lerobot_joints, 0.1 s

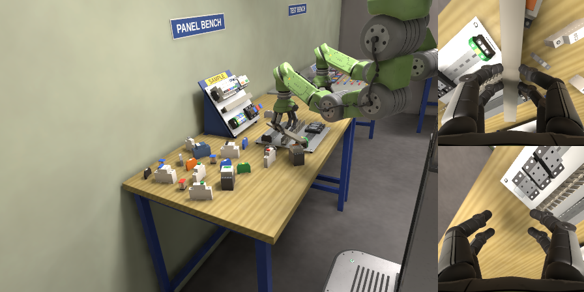R joints 28 -33 96 44 130 136 57, 414 -375 130, 0 1 -100, 73 69 1, 64, tips 18 -40 147, 18 40 147, -18 40 146, -18 -40 146. L joints -31 -1 59 52 55 -142 -38, 474 -37 103, 0 1 -100, 56 83 0, 23, tips 18 19 145, 18 -20 146, -18 -20 146, -18 20 146. Torso joints 807. Base. Camera 4 1092 614, 55 -72 -42, -82 -56 -10
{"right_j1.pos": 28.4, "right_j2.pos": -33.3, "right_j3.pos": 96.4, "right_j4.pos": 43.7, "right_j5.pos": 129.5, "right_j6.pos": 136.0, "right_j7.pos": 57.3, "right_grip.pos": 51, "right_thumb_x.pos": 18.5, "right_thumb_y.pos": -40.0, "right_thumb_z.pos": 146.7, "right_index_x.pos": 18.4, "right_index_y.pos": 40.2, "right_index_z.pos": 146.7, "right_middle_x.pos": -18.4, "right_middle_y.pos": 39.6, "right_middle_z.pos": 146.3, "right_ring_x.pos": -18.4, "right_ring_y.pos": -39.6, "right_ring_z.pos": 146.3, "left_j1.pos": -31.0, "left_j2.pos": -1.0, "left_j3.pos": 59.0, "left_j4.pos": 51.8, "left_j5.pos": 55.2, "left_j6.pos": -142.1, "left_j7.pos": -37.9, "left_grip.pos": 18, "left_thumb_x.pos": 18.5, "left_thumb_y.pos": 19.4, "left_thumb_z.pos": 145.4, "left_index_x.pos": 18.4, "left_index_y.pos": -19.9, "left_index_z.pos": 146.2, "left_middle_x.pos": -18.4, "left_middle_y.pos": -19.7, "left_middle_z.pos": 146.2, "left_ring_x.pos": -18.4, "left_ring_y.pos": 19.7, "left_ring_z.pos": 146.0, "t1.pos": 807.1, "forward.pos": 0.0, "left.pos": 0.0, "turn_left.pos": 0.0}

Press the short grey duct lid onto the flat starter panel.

{"right_j1.pos": 34.0, "right_j2.pos": -31.5, "right_j3.pos": 96.4, "right_j4.pos": 41.5, "right_j5.pos": 129.5, "right_j6.pos": 135.2, "right_j7.pos": 46.6, "right_grip.pos": 51, "right_thumb_x.pos": 18.5, "right_thumb_y.pos": -40.3, "right_thumb_z.pos": 147.2, "right_index_x.pos": 18.4, "right_index_y.pos": 39.9, "right_index_z.pos": 146.7, "right_middle_x.pos": -18.4, "right_middle_y.pos": 39.2, "right_middle_z.pos": 146.4, "right_ring_x.pos": -18.4, "right_ring_y.pos": -39.2, "right_ring_z.pos": 146.3, "left_j1.pos": -35.7, "left_j2.pos": 9.3, "left_j3.pos": 50.1, "left_j4.pos": 49.0, "left_j5.pos": 53.6, "left_j6.pos": -139.4, "left_j7.pos": -54.1, "left_grip.pos": 7, "left_thumb_x.pos": 18.4, "left_thumb_y.pos": -20.6, "left_thumb_z.pos": 119.5, "left_index_x.pos": 18.4, "left_index_y.pos": 34.0, "left_index_z.pos": 102.2, "left_middle_x.pos": -18.4, "left_middle_y.pos": 33.2, "left_middle_z.pos": 102.3, "left_ring_x.pos": -18.4, "left_ring_y.pos": -33.3, "left_ring_z.pos": 103.0, "t1.pos": 807.0, "forward.pos": 0.0, "left.pos": 0.0, "turn_left.pos": 0.0}
